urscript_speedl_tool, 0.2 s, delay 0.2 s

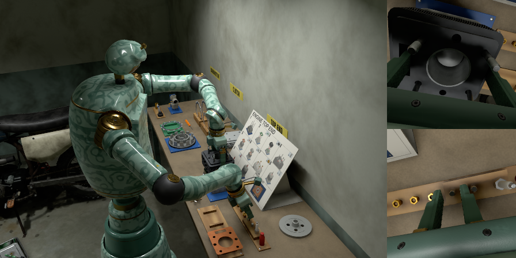R 158 917 1083, 36 93 10, 28 0 -96, 26. L 60 818 1337, 1 100 1, 27 1 -96, 106. Base. Camera 976, -3 45 89, 100 6 0

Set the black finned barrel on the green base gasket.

speedl(in_tool([0.000, 0.000, 0.000, 0.00, 0.00, 0.00]), a=5) # right
rq_move(194) # right
speedl(in_tool([0.000, 0.004, 0.040, 0.00, 0.00, 0.00]), a=5) # left
rq_move(33) # left
set_base([0.000, 0.000, 0.00])
